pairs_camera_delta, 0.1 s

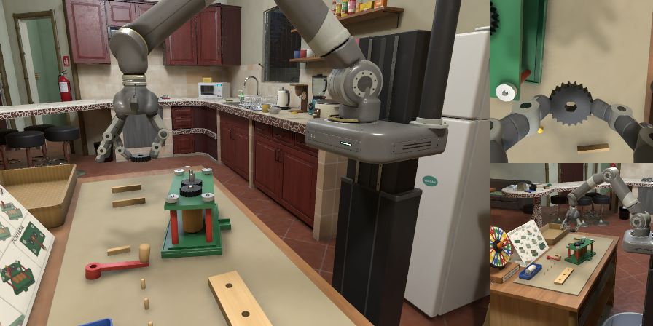R -288 -30 851, -1 96 26, -97 5 -22, 44, tips 0 -35 175, 30 97 176, 0 32 177, -30 94 176. Base. Camera 412, 0 -96 -26

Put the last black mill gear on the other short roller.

position x=+53 y=-3 z=+3 rotation rx=+0.0 ry=+2.6 rz=+0.0 grip=-14 thumb thumb_x=+0 thumb_y=+28 thumb_z=-10 index index_x=+0 index_y=-1 index_z=+0 middle middle_x=+0 middle_y=-41 middle_z=-17 ring ring_x=+0 ring_y=+0 ring_z=+0 | base forward=+0 left=+0 turn_left=+0.0
